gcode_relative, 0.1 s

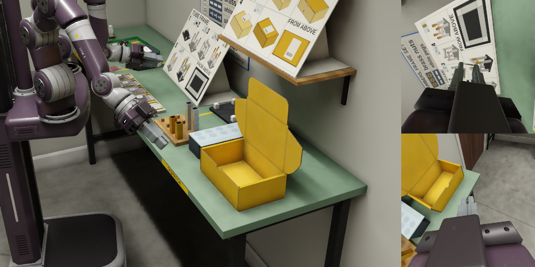R 353 -505 967, 62 -51 -60, -64 -77 0, 4. L 422 189 938, 95 8 -29, -30 40 -87, 23. Base. Camera 224 -1715 1658, 17 86 -48, 98 -19 0

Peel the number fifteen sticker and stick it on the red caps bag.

T1 G91 G1 X0.0 Y0.0 Z0.0 A0.0 B0.0 C0.0 S7.0
T2 G91 G1 X0.0 Y0.0 Z0.0 A0.0 B0.0 C0.0 S21.5
M100 (base) -0.5 1.4 0.1
